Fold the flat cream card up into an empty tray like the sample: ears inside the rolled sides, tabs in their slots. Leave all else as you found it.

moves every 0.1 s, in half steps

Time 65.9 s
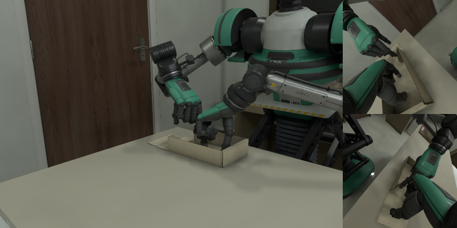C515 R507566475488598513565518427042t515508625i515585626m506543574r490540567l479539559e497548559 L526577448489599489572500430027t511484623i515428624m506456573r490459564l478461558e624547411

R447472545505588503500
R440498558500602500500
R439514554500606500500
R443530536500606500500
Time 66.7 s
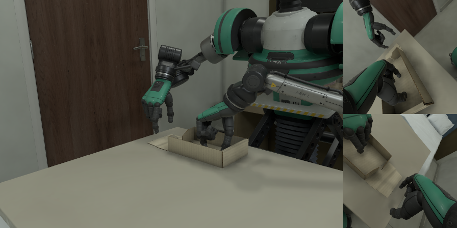C515 R491572491509599511439514422042t515508625i515585626m506543574r490540567l479539559e504545586 L526577448489599489572500430028t511484624i515427624m506456573r490459564l478461558e624548411

R510534490495520503500
R517520477500504500500
R522510474
R517510481i500501500
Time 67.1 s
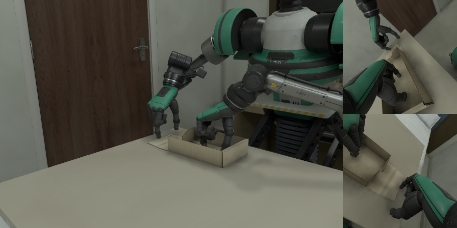C515 R494576488507599508431510429041t515508625i513585625m506543574r490540567l479539559e505549583 L526577448489599489572500430028t511485624i515427624m506456573r490459564l478461558e624548411

Ri502501500
R506508491
Ri504501501
R504506491
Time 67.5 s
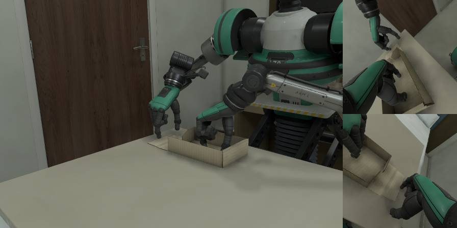C515 R495576488507599508430510429041t515508625i512585625m506543574r490540567l479539559e505550582 L526577448489599489572500430029t511485624i515427624m506456573r490459564l478461558e624548411

R504496491501492496500i505501501
R504486491501490496500
R502482490496486491500i506500501
R502482490491482486500
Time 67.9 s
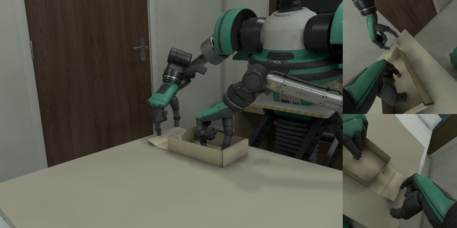C515 R494573488509599507434511426041t515508625i513585625m506543574r490540567l479539559e504549582 L526577448489599489572500430029t511485624i515427624m506456573r490459564l478461558e624548411

R500486492485478474500i507501501
R499486494479474467500i507501500
R500490490474476461500i507502500
R505494487474482459500i507502500
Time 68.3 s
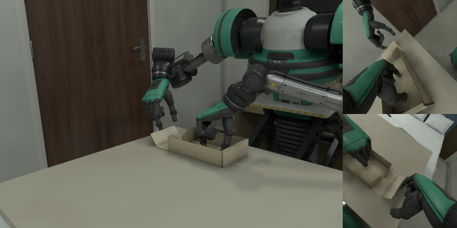C515 R494568487529596494446511416041t515508625i517584625m506543574r490540567l479539559e506546589 L526577448489599489572500431029t511485624i515427624m506456573r490459564l478461558e624548411

R507500487478492460500
R505500489481498465500i504502500
R505500489488500473500i501501500
R505504489492500482500i499501500
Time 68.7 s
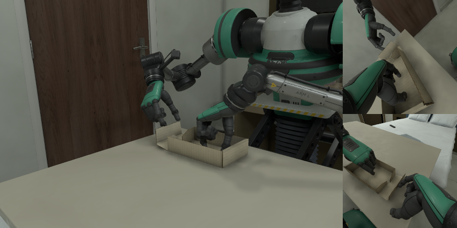C515 R497568485549586483450512414042t515508625i520586625m506543574r490540567l479539559e510549590 L526577448489599489572500430028t511484624i515426624m506456573r490459564l478461558e624548411

R504508491
R502514492i498501501
R499520496
R497522497500500498500i498500500
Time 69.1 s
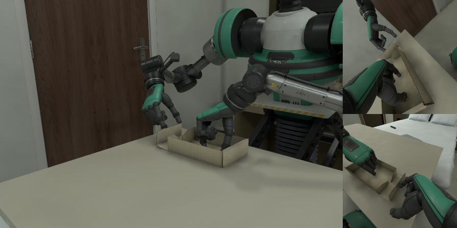C515 R497570484550585482450512414042t515508625i517586626m506543574r490540567l479539559e511551590 L526577448489599489572500430030t511485624i515425624m506456573r490459564l478461558e624548411

R494522499
R495522497i499500500
R499520496i499501500
R499518494
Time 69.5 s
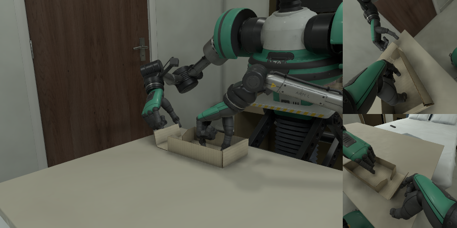C515 R497574485551584482450512414042t515508625i515586626m506543574r490540567l479539559e513552591 L526577448489599489572501430032t510486624i515422625m506456573r490459564l478461558e624548411

R499512494
hold
hold
R500490490503500503500t499502500i500499500
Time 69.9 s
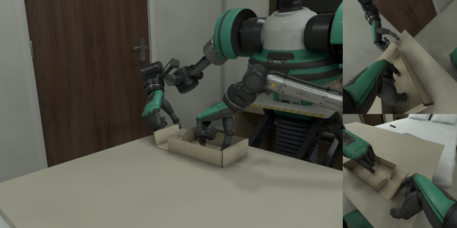C515 R497575484551584482450512414042t515508625i515585626m506543574r490540567l479539559e513552591 L526577448489599489572501430032t510486624i515422625m506456573r490459564l478461558e624548411

R502478484509500506500t499508500i500493500
R503472478512498509500t500511500i501489500
R505472477514496511500t500510500i501489500
R510472474515494516500t500502499i501495499r500500499
